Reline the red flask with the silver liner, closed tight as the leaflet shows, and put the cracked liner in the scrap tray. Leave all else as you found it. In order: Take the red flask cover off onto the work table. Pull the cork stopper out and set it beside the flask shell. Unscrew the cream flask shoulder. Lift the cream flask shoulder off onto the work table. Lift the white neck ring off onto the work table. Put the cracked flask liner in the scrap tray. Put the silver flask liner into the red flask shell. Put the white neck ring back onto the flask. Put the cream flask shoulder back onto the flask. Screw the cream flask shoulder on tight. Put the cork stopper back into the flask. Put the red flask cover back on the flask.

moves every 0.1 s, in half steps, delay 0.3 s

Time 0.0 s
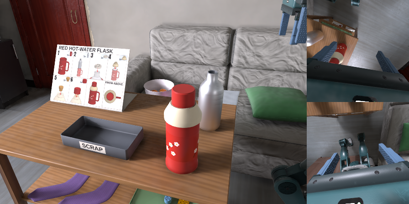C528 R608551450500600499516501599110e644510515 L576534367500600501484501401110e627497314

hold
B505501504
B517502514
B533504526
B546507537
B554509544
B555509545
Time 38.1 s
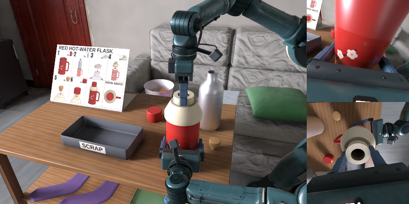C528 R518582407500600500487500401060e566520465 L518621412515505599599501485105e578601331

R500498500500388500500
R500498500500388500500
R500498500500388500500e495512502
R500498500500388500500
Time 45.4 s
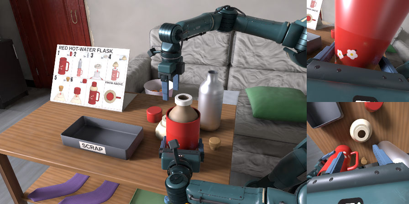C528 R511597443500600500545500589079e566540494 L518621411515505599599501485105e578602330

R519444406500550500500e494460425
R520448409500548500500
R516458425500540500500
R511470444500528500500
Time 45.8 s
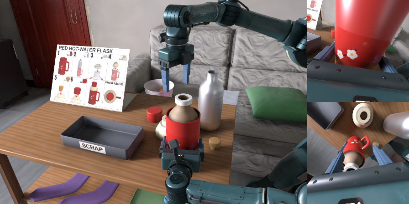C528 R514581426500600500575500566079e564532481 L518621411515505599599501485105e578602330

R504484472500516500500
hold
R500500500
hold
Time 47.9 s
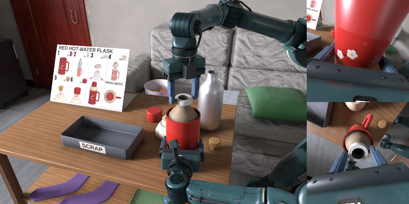C528 R518583407500600500594500535059e561532468 L518621411515505599599501485105e579601331

R500500500500500500490
R500500500500500500490
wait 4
R500482500
R500464504
R503454527
R505462555
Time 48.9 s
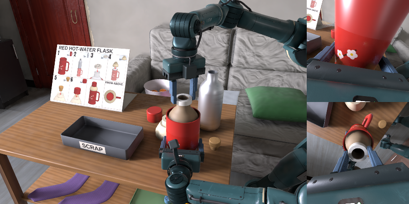C528 R518583407500600500594500535051e561532468 L518621411515505599599501485105e579601331

R505490581
R506518596e520504589
R505532605e523512592
R507532605e528516590
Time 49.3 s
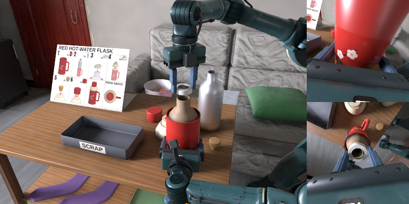C528 R518576412500600500594500535051e563528473 L518621411515505599599501485105e578601331

R507536605e531520587
R507536605
R507534605
R507534605
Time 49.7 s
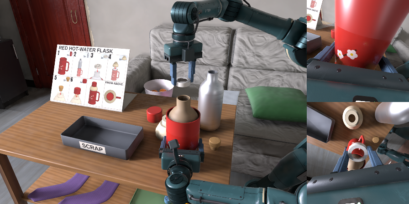C528 R520580433500600500594500535051e568530491 L518621411515505599599501485105e579602330

R506538603
R505542598
R505554594500500500500
R506568586
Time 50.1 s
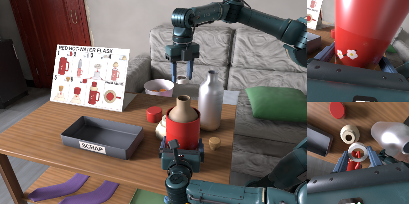C528 R521588456500600500594500535051e576536508 L518621411515505599599501485105e578601331

R505582570e528530532
R502592552e516528519
R501600532
R501606520
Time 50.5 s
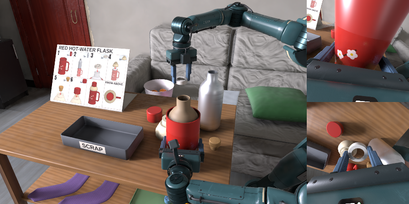C528 R523599475500600500594500535051e585543519 L518621411515505599599501485105e579601331

R501608509
R499604502
R500588500
R500564500
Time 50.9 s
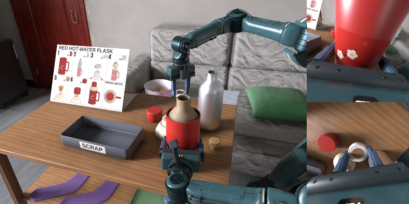C528 R523617483500600500594500535051e587550522 L518621411515505599599501485105e579602330

R500534500
hold
hold
hold
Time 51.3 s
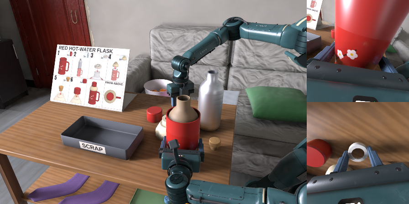C528 R523637484500600500594500535051e584557520 L518621411515505599599501485105e579602330

hold
R500508500
R500516500
R500520500
R500520500
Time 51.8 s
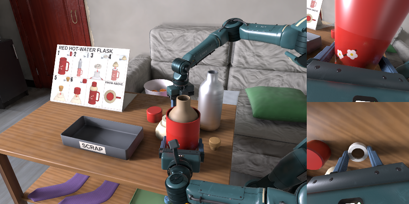C528 R523640484500600500594500535051e584557520 L518621411515505599599501485105e578602330

hold
R500504500500500500528
hold
hold
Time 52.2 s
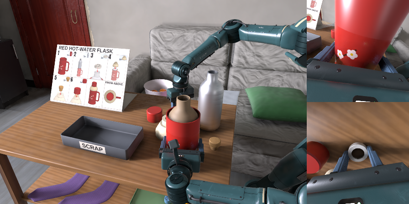C528 R523644484500600500594500535051e584559519 L518621411515505599599501485105e578602330

hold
hold
hold
R500496500
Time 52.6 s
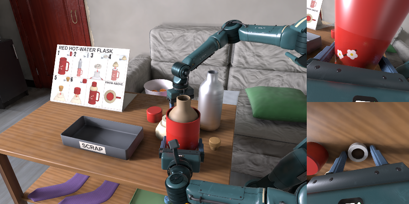C528 R523644484500600500594500535070e583559519 L518621411515505599599501485105e579602330

R500476500e501484503
R500452500500498500500
R499424502502490501500
R499402502506480502491
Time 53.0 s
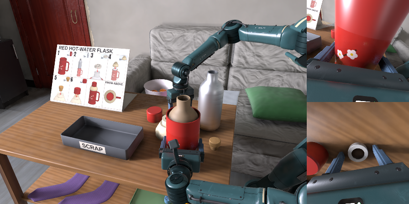C528 R523644484500600500594500535079e583559519 L518621411515505599599501485105e578602330

R499390502507476503500
R500390500507476503500
R499390497506476502500e511458504
R498390493506474502500e505456498
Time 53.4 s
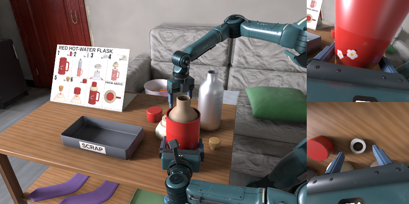C528 R523629484499600502591501542078e586553521 L518621411515505599599501485105e578602330

R497394480507472505500e499458491
R498402461507470505500e491462484
R498414439509470505500e480462473
R496430421509470505500e468462460
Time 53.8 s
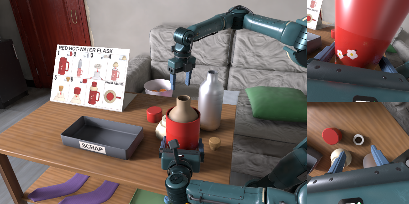C528 R523606484495600506582500557070e588544522 L518621411515505599599501485105e578601331

R495448406506472507500e464468454
R496464398504474506500e461472446
R496474393504474506500e459474439
R495480391504474506500
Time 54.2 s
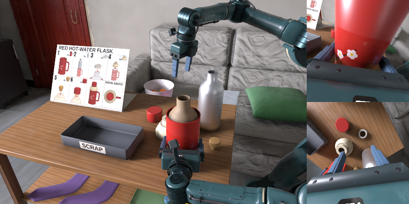C528 R522587472489599510567500574070e584536517 L518621411515505599599501485105e578601331

R495482389502476507500
R497484390502476507500
R496484392502476507500
R496482392502476507500
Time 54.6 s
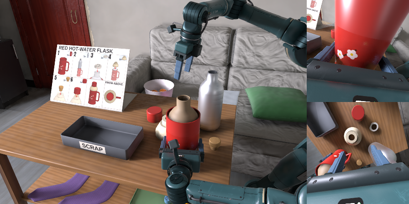C528 R521581450483598511552499585070e576531504 L518621411515505599599501485105e578602330

R495482391502476507500
R496482393502476507500e481482416
R497486411502480505500
R498490437500486504500
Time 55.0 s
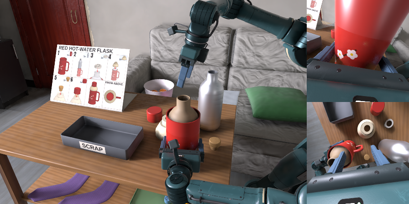C528 R520578429478597509538500592070e568527489 L518621411515505599599501485105e579602330

R498494467
R498498489499498502500
hold
hold
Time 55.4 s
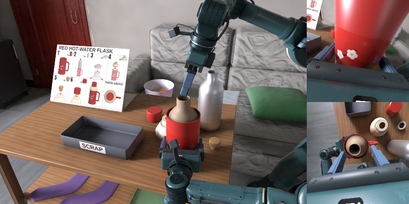C528 R519574408472596507523500597070e565525473 L518621411515505599599501485105e578601331

R495500502504500523500
R488502504510500547500
R486500503513500563500
R484500502513500567500
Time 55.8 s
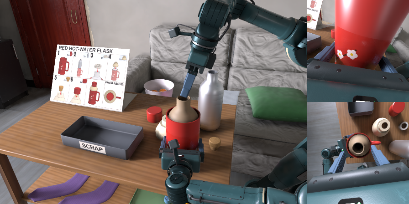C528 R519574406471596506522500598070e565525472 L518621411515505599599501485105e579601331

R487502501514500565500
R489510500513500556500
R494526500507500537500
R497542501502500516500
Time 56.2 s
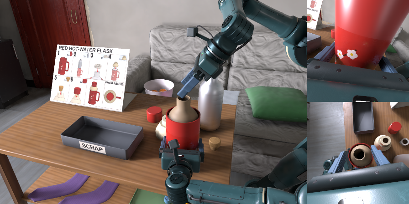C528 R517574407441580513522500598070e567520472 L518621411515505599599501485105e578601331

R499546502
R500538500500500500460
R500522500500500500460
R500508500500500500460
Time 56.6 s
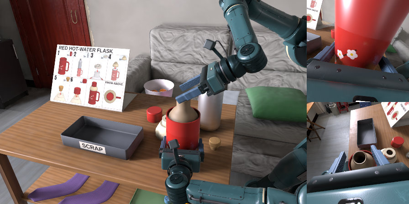C528 R515580407418554518522500598070e566521467 L518621411515505599599501485105e579601331

R500500500500500500460
R500500500500500500460
R500500500500500500460
R500500500500500500490
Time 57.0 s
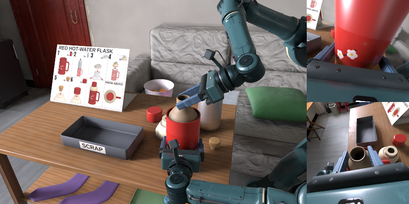C528 R515585407418554518522500598048e564523466 L518621411515505599599501485105e579601331

R500500500500500500490
R500500500500500500490
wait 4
R500476500
R500450500
R498416499
R500398500
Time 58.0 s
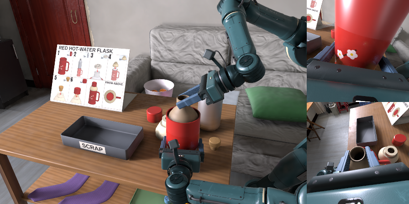C528 R515585407418554518522500598041e564523466 L518621411515505599599501485105e579601330

R500386500
R502388501
R500388500
R500388500
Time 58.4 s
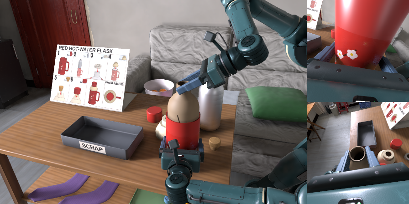C528 R515570407418555518522500598041e568517469 L518621411515505599599501485105e578601331

R500388500
R494396504
R463430518
R429468535
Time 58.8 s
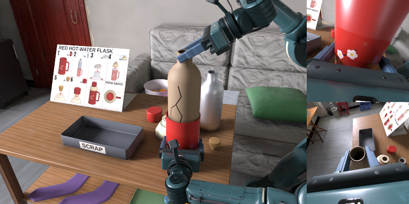C528 R515549407418555518522500598041e574508471 L518621412515505599599501485105e578601331

R407500546500500500500
R402514548
R403520546
R405522547
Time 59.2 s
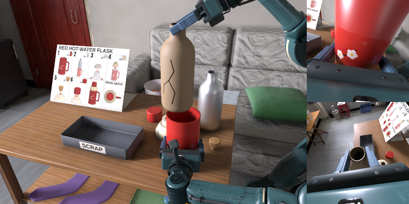C528 R507531411418554518522500598041e577505473 L518621411515505599599500485105e579602331

R404524549
R404528549
R408538544
R416550541
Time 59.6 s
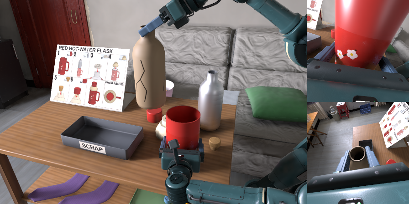C528 R487535421418554518522500598041e572512475 L518621412515505599599501485105e579601330

R429568535
R442584527
R461598517
R477600509
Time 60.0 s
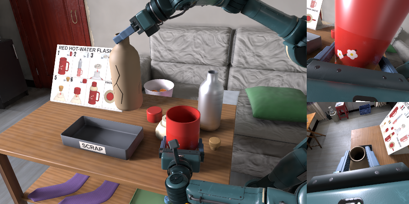C528 R470541430418554518522500598041e567521474 L518621412515505599599501485105e579602330

R490586503
R498564499
R503534499
hold
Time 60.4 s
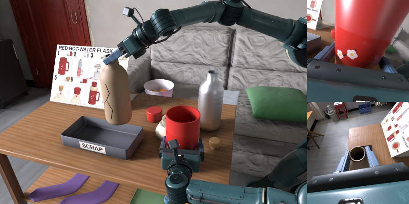C528 R459562436418554518522500598041e562531474 L518621412515505599599501485105e579601330

hold
R500498500
hold
R500512500
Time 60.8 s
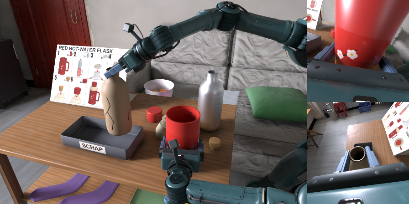C528 R458571436418554518522500598041e561535475 L518621412515505599599501485105e578601331

R501532498
R500552500
R500560500
R502556501
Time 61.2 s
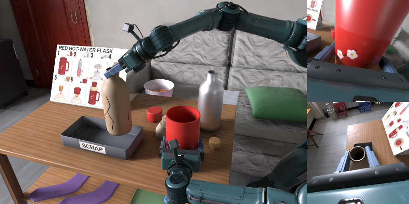C528 R458571436418554518522500598041e561535474 L518621411515505599599501485105e579602331

R503542499
R503524499e498504495
hold
R500504500500500500528
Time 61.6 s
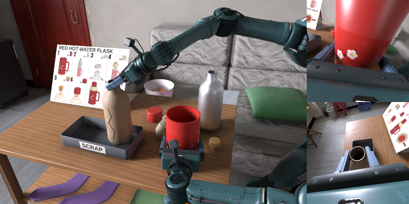C528 R458583436418554518522500598041e560540475 L518621411515505599599501485105e579602330

hold
hold
hold
hold
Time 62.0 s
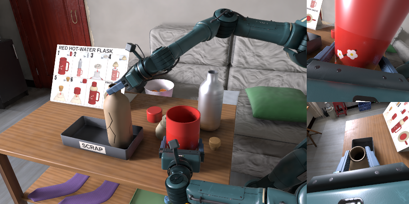C528 R458586436418554518521500598045e560541474 L518621411515505599599501485105e579602330

hold
R500488500
R500466500
R510442502500494494500
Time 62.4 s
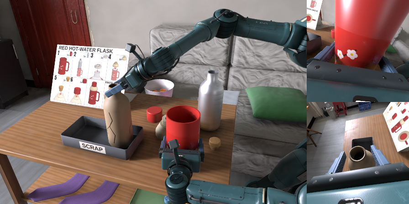C528 R458586436418554518521500598069e560541474 L518621411515505599599501485105e579602330

R526432506498486484500
R553442514497478475500
R582470521497476473500
R601494528497476473500
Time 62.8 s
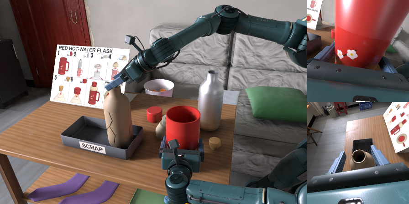C528 R459580436418555517520500598069e561538475 L518621411515505599599501485105e579602330

R610504531499476474500
R612506532502476473500
R614506533502474473500
R613508535502476473500
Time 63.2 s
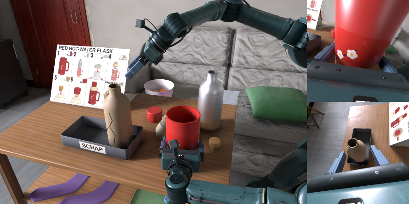C528 R477573441429570501502500600069e568530491 L518621411515505599599501485105e578602330

R613506535504476474500e554498566
R613506535506476472500e553498557
R615506535506476472500e553504552
R615506535508476473500
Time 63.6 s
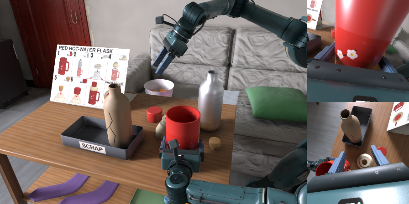C528 R498573447442581492486500599069e579530509 L518621411515505599599501485105e579602330

R614506537510476474500
R614506537510476474500
R614504537510476474500
R600504534511480476500e542512529
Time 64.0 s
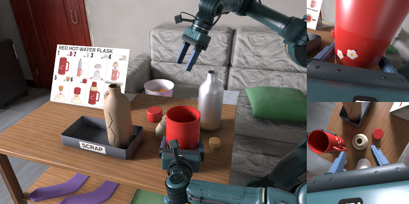C528 R525574454461591487467500594069e591530520 L518621411515505599599501485105e579601331

R579504528511484483500e533504519
R550504519507490488500
R524502509
hold
